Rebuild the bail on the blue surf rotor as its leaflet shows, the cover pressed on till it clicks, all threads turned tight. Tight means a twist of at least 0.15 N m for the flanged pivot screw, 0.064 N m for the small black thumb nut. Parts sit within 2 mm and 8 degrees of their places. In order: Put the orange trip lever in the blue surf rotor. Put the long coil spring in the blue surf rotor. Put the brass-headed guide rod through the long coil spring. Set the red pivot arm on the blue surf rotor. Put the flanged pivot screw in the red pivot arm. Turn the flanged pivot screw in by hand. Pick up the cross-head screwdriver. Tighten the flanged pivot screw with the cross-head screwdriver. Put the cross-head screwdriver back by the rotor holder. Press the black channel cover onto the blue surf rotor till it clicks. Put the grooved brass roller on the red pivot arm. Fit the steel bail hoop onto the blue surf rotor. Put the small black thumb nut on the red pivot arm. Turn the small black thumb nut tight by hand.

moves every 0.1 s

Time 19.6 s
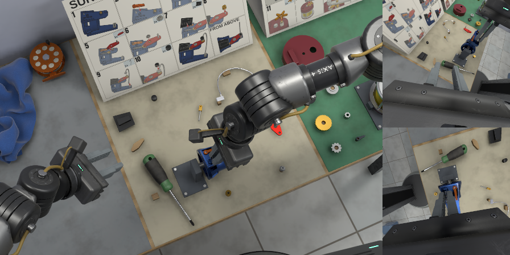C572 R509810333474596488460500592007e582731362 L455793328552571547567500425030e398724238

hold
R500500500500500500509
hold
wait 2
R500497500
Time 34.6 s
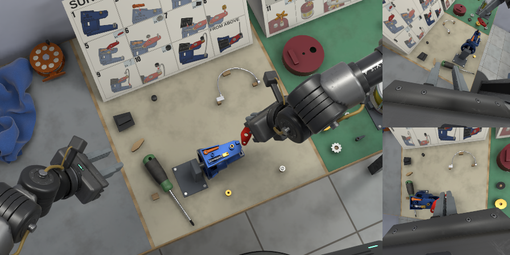C572 R528803353466589530581512557004e600720365 L455793328552571547567500425030e398724238

R484503480496527502500e441472481
R488506484497525502500e447476479
R494508491498516501500e467488486
R498506497499507501500e486496494
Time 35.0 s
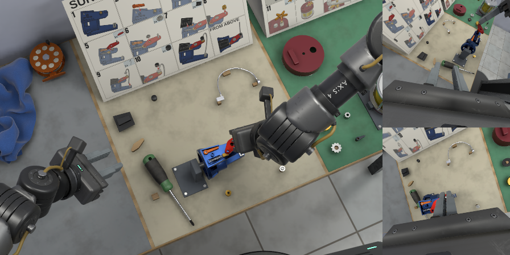C572 R523805347473589536594515532004e580711358 L455794328552571547567500425030e398724238

hold
hold
hold
hold
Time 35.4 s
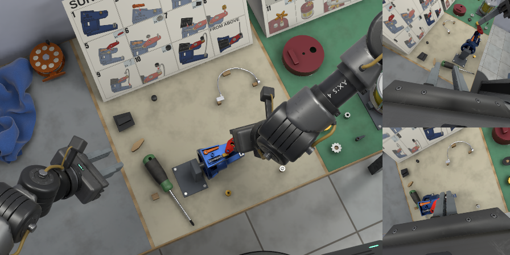C572 R524806348473589536594516532004e580712358 L455793328552571547567500425030e398724238

hold
hold
hold
R502502500500502500500
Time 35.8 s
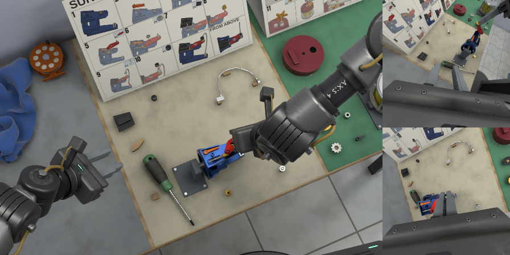C572 R524806348473589536594516531004e580712358 L455793328552571547567500425030e398724238

R503503500499504501500
R503504500
R501503500
R501503500
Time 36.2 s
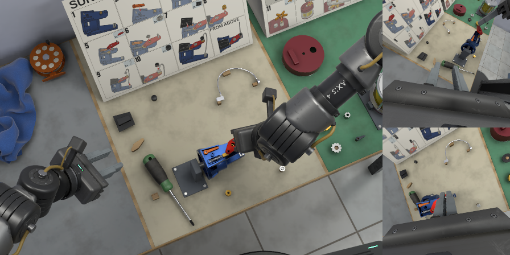C572 R524807348474590536595517528004e580713358 L455793328552571547567500425030e398724238

R500502500
hold
R499500499
R499500498502500498500
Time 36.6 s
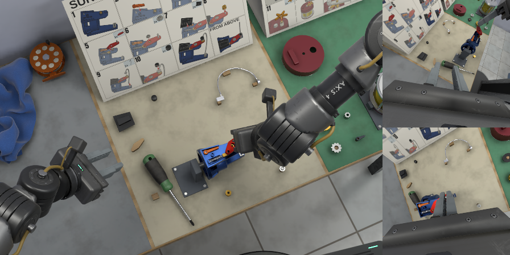C572 R524808347474590536595517528004e580713358 L455793328552571547567500425030e398724238

R498499498503500497500
R499499499505500495500e478490487
R499499499506500494500
R499498499506500493500e472486480
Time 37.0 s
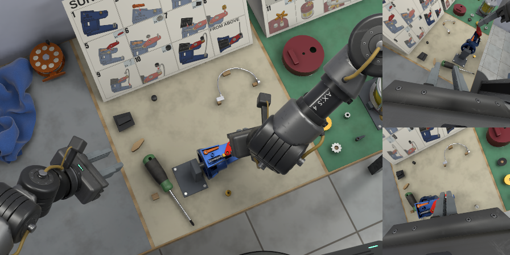C572 R524807347480588542595508529004e572710354 L455793328552571547567500425030e398724238

R500498500506500494500
R500499500504500496500e483491486
R501500500503500498500
R500500501501499499500
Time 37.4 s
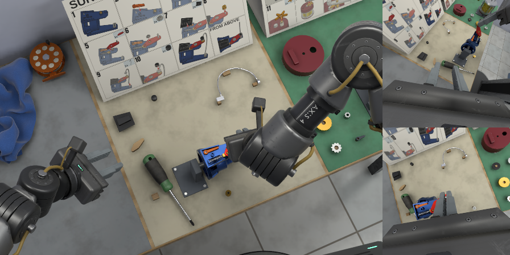C572 R524807347485587547596501529004e565707348 L455793328552571547567500425030e398724238

R500500501500497499500
hold
hold
hold
R500500500500500500510
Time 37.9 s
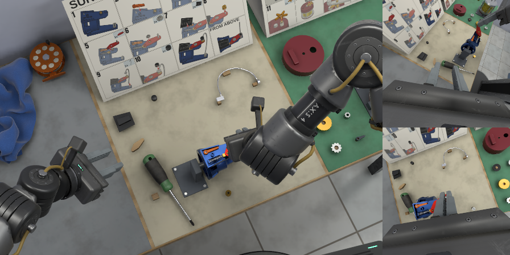C572 R524807347484587546595501532004e565707349 L455793328552571547567500425030e398724238

hold
hold
hold
R501498500
R501494500
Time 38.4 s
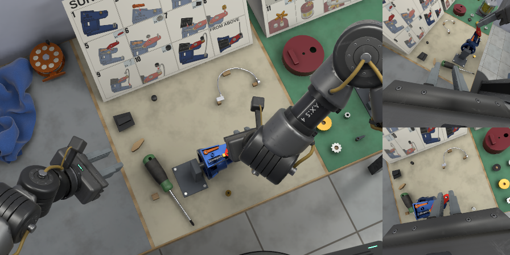C572 R524807347484587546595501532014e565707349 L455793328552571547567500425030e398724238

R500489500
R500485500e503484494
R502486499499495500500e509482496
R504490497497486499500
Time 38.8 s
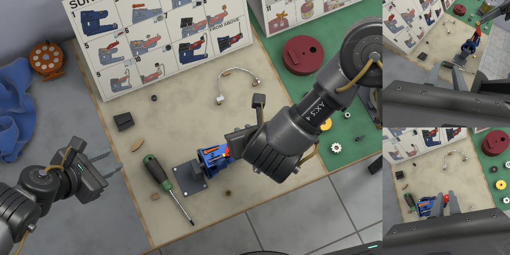C572 R524802347483587546594501533014e567701347 L455793328552571547567500425030e398724238

R507496495494478497510
R510500494493475497500
R512502493494474496500
R513504492494474496500
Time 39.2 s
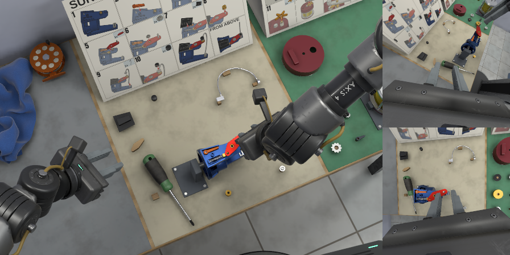C572 R527801345474591532579501561024e582702355 L455793328552571547567500425030e398724238

R513505491495474495500
R513506492495474494500
R514507493495473494500
R515509493496473494500e524508508
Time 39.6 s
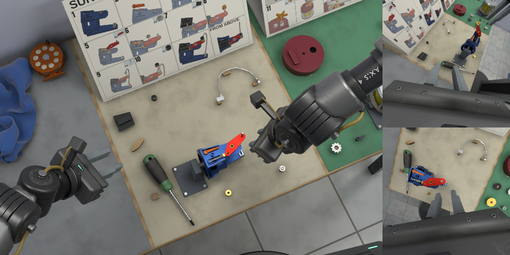C572 R532804342473595516552500585024e595707360 L455793328552571547567500425030e398724238

R516510493497474494500
R517511493498474493500
R516512493498474492500
R516514493499474492500
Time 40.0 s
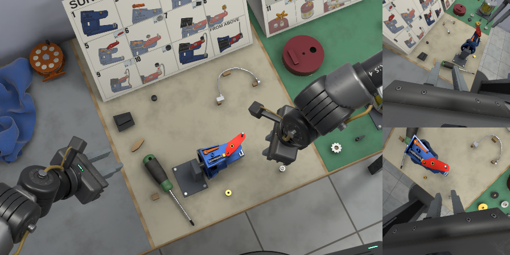C572 R539808339479598504519500598024e600710362 L455793328552571547567501425030e398724238

R517516494499474492500
R517517494500474493500
R516519495501473493500
R515522495502473493500e487510501
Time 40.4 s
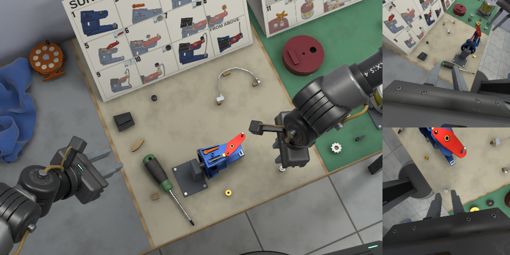C572 R545815337488599498483500599024e599714363 L455793328552571547567500425030e398724238

R513526496502474493500e482512500
R512531497503475493500
R509531498503478494500
R506527499502485496500
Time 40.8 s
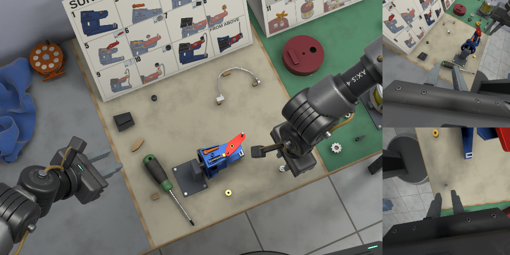C572 R550826335498600499451500587024e592720363 L455794328552571547567500425030e398724238

R503518500501492498500
R501509499
hold
R500500500
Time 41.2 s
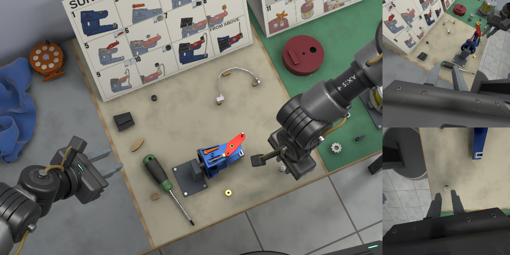C572 R550831335500600500445500583024e590724364 L455793328552571547567500425030e398724238

hold
hold
R501507501
R501515501
R501520500500499500500
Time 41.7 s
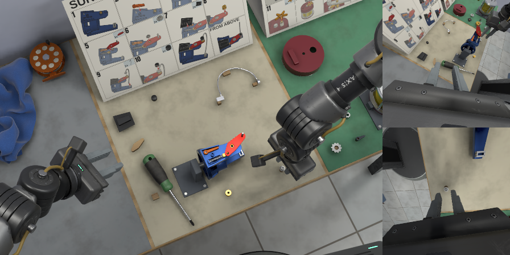C572 R551834335500600500445500583024e590727364 L455793328552571547567501425030e398724238

R500519499
R499515500
R500511500
R500506500
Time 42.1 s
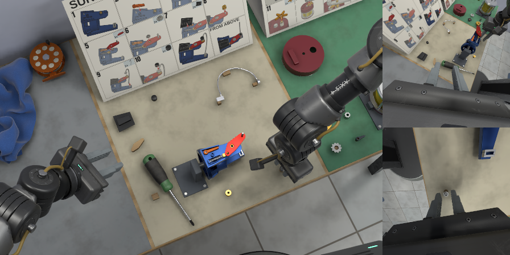C572 R551840335500600500444500583024e589732364 L455793328552571547567500425030e398724238

hold
hold
R500500500501500500476
hold
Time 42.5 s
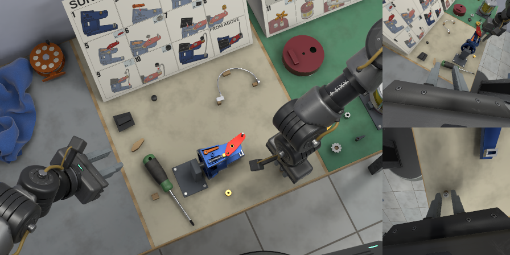C572 R551841335500600500444500583017e589733364 L455793328552571547567500425030e398724238

hold
hold
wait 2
R501494500
R500487500
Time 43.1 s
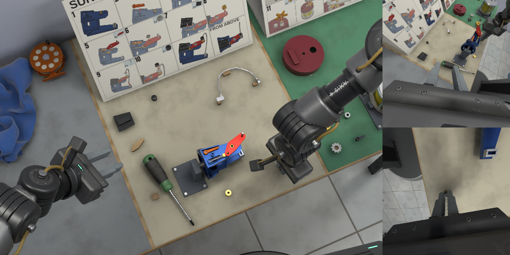C572 R551840335500600501444500583008e588732364 L455793328552571547567500425030e398724238

R499473500
R497462500500499500500e503464496
R492450501500497500500e502453492
R487445502500495500500e502450489
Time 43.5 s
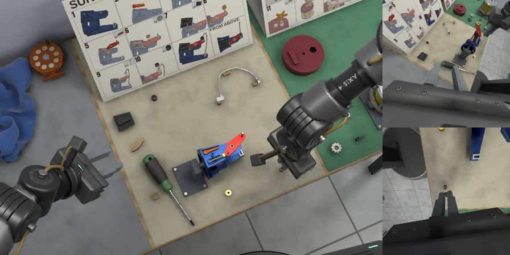C572 R549827336500600501443499582008e590720363 L455793328552571547567500425030e398724238

R479443503500493499500e498452486
R471447504500492499500e492458484
R461454505500490499500e482466482
R455464507500488500500e475475481
